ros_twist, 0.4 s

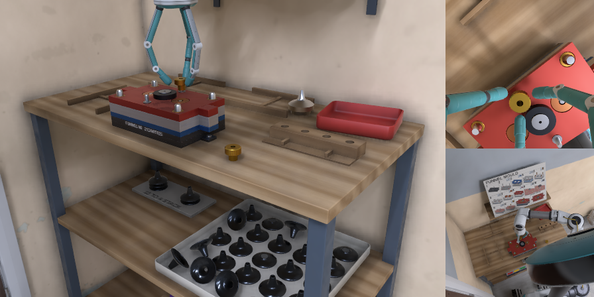R 541 20 95, 0 0 -100, -88 -48 0, 37, tips 0 -25 199, 22 13 200, -22 13 199. Base. Camera 12 -693 311, 62 68 -39, 74 -68 -2

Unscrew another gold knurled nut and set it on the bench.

twist: {linear: {x: 0.000, y: 0.000, z: 0.001}, angular: {x: -0.01, y: 0.00, z: -2.04}}
gripper: {position: 0.037}
thumb: {thumb_x: 0.000, thumb_y: 0.000, thumb_z: 0.000}
index: {index_x: 0.000, index_y: 0.000, index_z: 0.000}
middle: {middle_x: 0.000, middle_y: 0.000, middle_z: 0.000}
cmd_vel: {linear: {x: 0.000, y: 0.000}, angular: {z: 0.000}}
